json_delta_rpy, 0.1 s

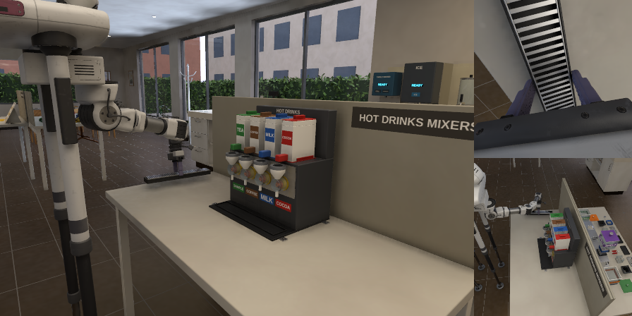R 713 400 796, -2 -21 -98, -9 -97 21, 61. Base. Camera -33 -1114 1246, 59 78 -21, 80 -60 0

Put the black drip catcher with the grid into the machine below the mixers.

{"arm": {"position": {"x": -3.0, "y": -18.2, "z": 8.7}, "rotation": {"roll": 0.0, "pitch": -0.2, "yaw": 2.4}, "grip": 0.53}}
